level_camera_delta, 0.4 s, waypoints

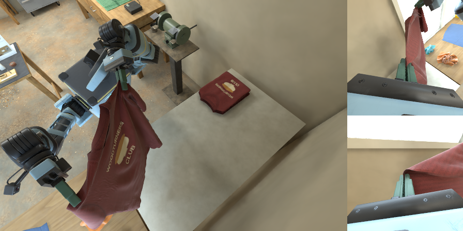R -297 488 18, 68 34 -65, -40 91 6, 2. L -220 487 390, 17 47 -87, -85 52 12, 2. Base. Camera 1215, -6 88 48, 100 7 0

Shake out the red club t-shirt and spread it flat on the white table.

R498500462498502502498 L480500472495504513498
